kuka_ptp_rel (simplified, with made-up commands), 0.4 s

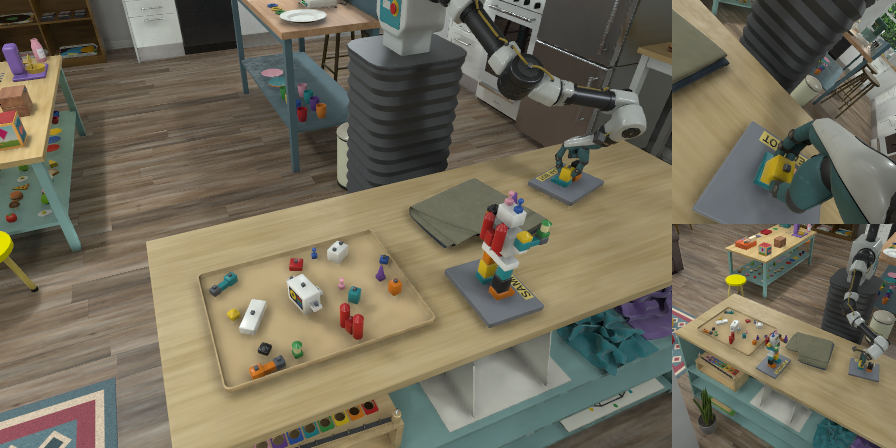R joints 8 55 61 84 -105 -126, 255 -549 71, -3 0 -100, -24 97 0, 24, tips 14 27 124, 25 64 125, 7 66 125, -10 43 56, -22 42 51. Torso joints 453. Base. Camera -877 -1413 833, 30 73 -62, 92 -39 -1

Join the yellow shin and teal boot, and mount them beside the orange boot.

PTP_REL {A1 -1.02, A2 0.92, A3 1.82, A4 1.42, A5 0.22, A6 1.29}
GRIP(9.1)
SET_thumb({thumb_x -1.9, thumb_y -7.7, thumb_z 4.2})
SET_index({index_x 0.6, index_y 3.7, index_z 1.5})
SET_middle({middle_x 0.0, middle_y 2.8, middle_z 0.9})
